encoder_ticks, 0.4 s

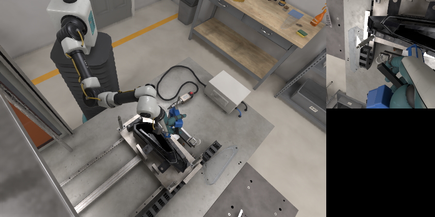R joints 41 56 79 57 -82 155, 579 -598 444, 97 17 -19, -15 -22 -96, 66, tips -9 14 122, 24 104 123, 5 86 119, -13 69 121, -25 84 110. Torso joints 465. Base. Camera 394 -947 1182, 11 50 -86, 99 -2 11
2513,2682,2949,2692,1120,3811,66,-9,14,122,24,104,123,5,86,119,-13,69,121,-25,84,110,465,0,0,2048

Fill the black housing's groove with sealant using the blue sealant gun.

2526,2678,2942,2689,1104,3809,51,-9,26,122,24,104,123,5,86,119,-12,57,118,-22,75,111,465,0,0,2048
